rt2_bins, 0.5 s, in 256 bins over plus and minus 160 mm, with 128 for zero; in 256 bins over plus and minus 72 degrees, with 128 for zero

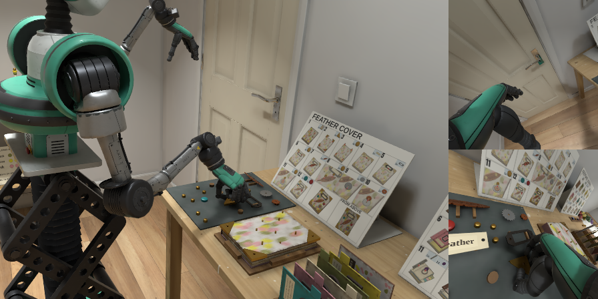R 456 -210 4, 0 1 -100, 62 -79 -1, 18, tips 17 24 106, 17 69 108, 6 43 74, -10 41 66, -22 39 59. L 537 259 382, 0 0 -100, -100 0 0, 96, tips 15 12 123, 21 -106 124, 4 -106 125, -13 -107 122, -28 -104 102. Base. Camera -260 -1100 651, 56 74 -38, 81 -58 7

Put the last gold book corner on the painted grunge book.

0 128 128 136 128 128 128 248 128 131 127 128 126 128 128 128 124 128 128 124 129 129 126 128 128 128 128 128 128 0 128 128 128 128 128 128 128 128 128 128 128 128 128 128 128 128 128 128
